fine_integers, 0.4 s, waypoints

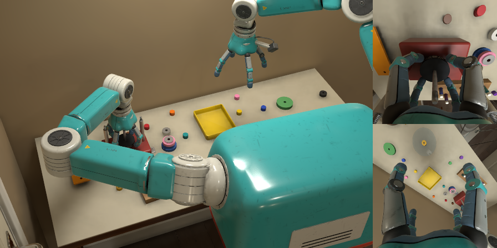R 419 12 305, 0 0 -100, 0 100 0, 126, tips 0 -73 123, 72 0 123, 0 72 123, -72 0 123. L 444 368 83, 0 0 -100, 75 -66 0, 60, tips 0 37 123, 37 0 123, 0 -37 123, -37 0 123. Base. Camera -634 479 1230, 68 -19 -71, -28 -96 0
41909,1189,30535,-5,-31400,3,12610,0,-7255,12322,7236,0,12328,0,7237,12328,-7236,0,12329,44435,36752,8330,28565,13005,-86,6039,0,3668,12316,3692,0,12349,0,-3711,12322,-3711,0,12325,0,0,0

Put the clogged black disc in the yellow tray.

41913,1180,30530,-5,-31407,1,12610,0,-7253,12323,7235,0,12329,0,7235,12329,-7235,0,12329,44441,36762,8517,28562,13007,-72,3898,0,2418,12021,1978,0,11891,0,-2080,11928,-2057,0,11928,11,0,-1
